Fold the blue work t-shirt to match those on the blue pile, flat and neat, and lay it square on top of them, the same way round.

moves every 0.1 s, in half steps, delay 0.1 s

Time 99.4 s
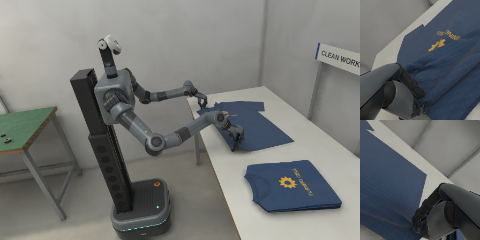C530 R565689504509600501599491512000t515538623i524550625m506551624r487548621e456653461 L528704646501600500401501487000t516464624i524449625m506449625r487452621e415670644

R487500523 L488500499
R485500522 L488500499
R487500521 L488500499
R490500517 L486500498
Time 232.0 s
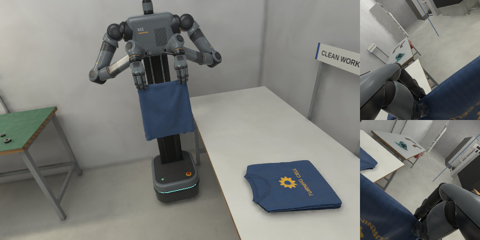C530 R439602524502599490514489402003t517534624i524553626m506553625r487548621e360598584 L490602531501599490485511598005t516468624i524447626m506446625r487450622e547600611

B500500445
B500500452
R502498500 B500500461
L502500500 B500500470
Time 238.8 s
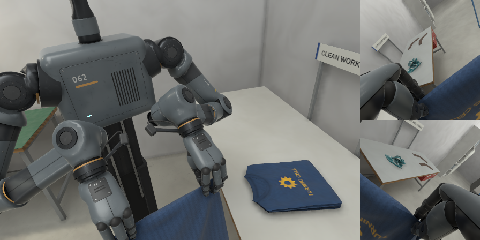C530 R468602318506599492555489417003t517534624i524553626m506553625r487548621e370596337 L511602346506599491446511583005t515468624i524447626m506446625r487451622e529600443

B500500585
B500500586
B500500585
B500500583
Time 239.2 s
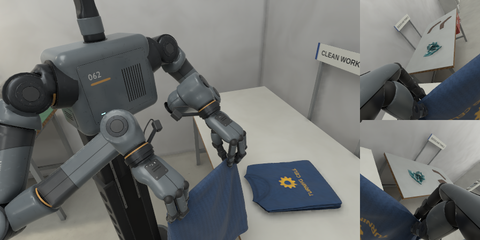C530 R494602331508599493574489434003t518534624i524553626m506553625r487548621e394596325 L529602370508599493426511567005t514468624i524447626m506446625r487450622e521600468

B500500582
B500500580
B500500578
B500500575
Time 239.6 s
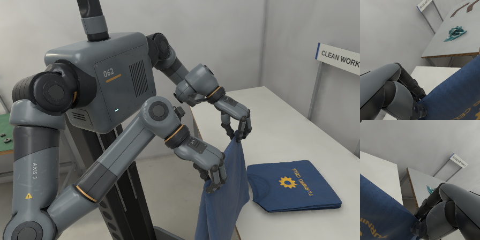C530 R515602350510599496588489454003t518534624i524553626m506553625r487548621e420596319 L539602396509599495412511546005t514468624i524447626m506446625r487450622e508600490

B500500572
B500500568
R497500499 B500500564
B500500559
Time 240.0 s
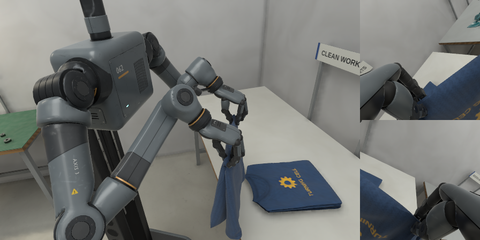C530 R530602371510599498596489475003t518534624i524553626m506553625r487548621e444596320 L543602421510599497404511526005t513468624i524447626m506446625r487450622e491600505

B500500554
B500500549
B500500544
B500500539
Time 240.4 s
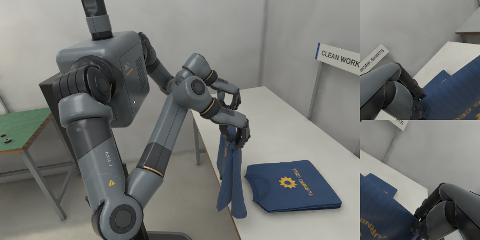C530 R537602388511599500599489491002t518534624i524553626m506553625r487548621e461596324 L542602440511599499401511509005t513468624i524447626m506446625r487450622e477600515

L500498498 B500500533
R498498498 B500500527
B500500520
B500500514
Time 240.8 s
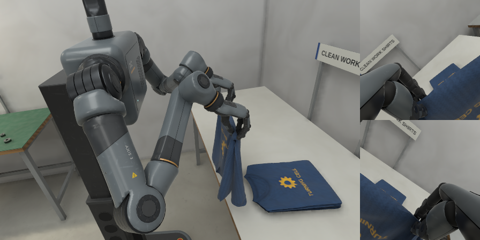C530 R540602400511599501599489502002t518534624i524553626m506553625r487548621e472596327 L539601452511599500401511499005t513468624i524447626m506446625r487450622e467600519

R500500496e506488490 L500500498 B500500508
Re506488490
hold
hold
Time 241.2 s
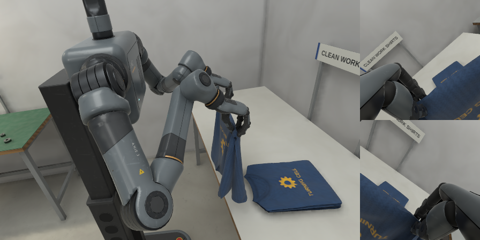C530 R541602403511599501599489505002t518534624i524553626m506553625r487548621e475595327 L539602455511599500401511496005t513468624i524447626m506446625r487450622e465600520

hold
hold
hold
hold
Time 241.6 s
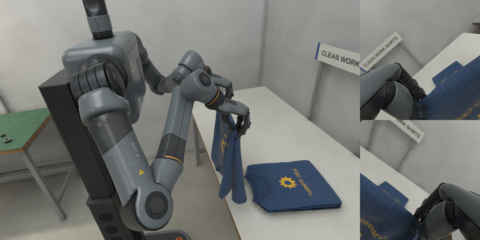C530 R541602403511599501599489505002t518534624i524553626m506553625r487548621e475595327 L539602455511599500401511496005t513468624i524447626m506446625r487450622e465600520

hold
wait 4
Re487520519
R500502500 L500502500
R500512502e498516506 L498512502e500512500
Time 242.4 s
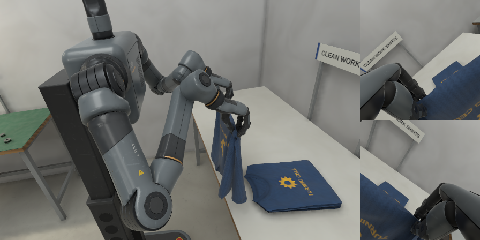C530 R541602402510599501599490505002t518534624i524553626m506553625r487548621e474597329 L539602455511599500401511496005t513468624i524447626m506446625r487450622e465600520

R500526500e502526500 L498526502e500528500
R500540500e500540500 L500540500e498540500
R500550500e494542498 L502550498e496542502
R500550500e494540498 L500550500e496542502
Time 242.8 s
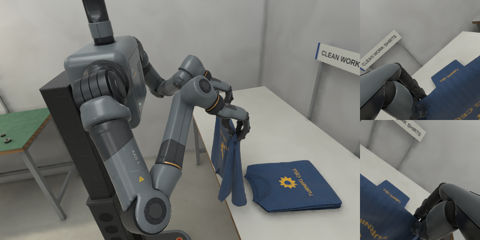C530 R541607403511599501599489505002t518534624i524553626m506553625r487548621e473602329 L539607455511599500401511496005t513468624i524447626m506446625r487450622e464605520

R500544500e498540498 L498544500e498540502
R498538500e500540500 L498538500e500540500
R498536500e500540500 L500536500e502540498
R500538500e502540500 L500538500e500540500
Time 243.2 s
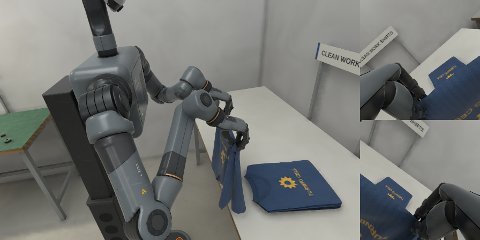C530 R541618403511599501599489505002t518534624i524553626m506553625r487548621e472612329 L539618455511599500401511496005t513468624i524447626m506446625r487450622e463614520

R502538500e502540500 L500540500e500540500
R500532500e504540502 L500534500e504540498
R500518500e508532502 L500518500e510532497
hold
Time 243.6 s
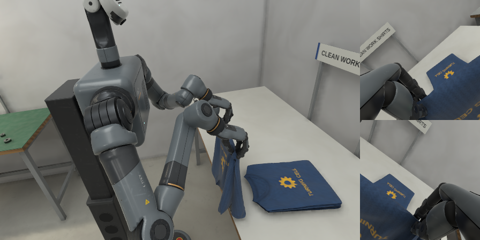C530 R541626403510599501599489505002t518534624i524553626m506553625r487548621e473620329 L539626455511599500401511496005t513468624i524447626m506446625r487450622e464623520

hold
hold
hold
hold
